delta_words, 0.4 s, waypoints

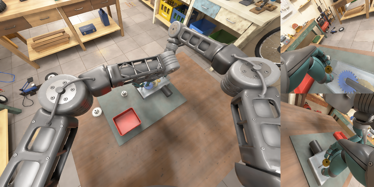R 160 489 393, 1 100 0, -43 1 -90, 34, tips 15 22 124, 24 71 125, 6 71 125, -10 40 66. L 11 488 297, 1 100 -2, 100 -1 -6, 33, tips 15 -22 124, 24 -71 126, 6 -71 126, -10 -40 66. Base. Head -8 64. Camera 597, 0 90 44, 100 0 0

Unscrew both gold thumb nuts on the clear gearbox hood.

R up 1 cw 54 open 1t500499500i500500501m500500500r500500499 L left 1 away 1 tipaway 1 cw 53 tipright 1 close 1t499500500i500501499m500500500r500499499 B500500500
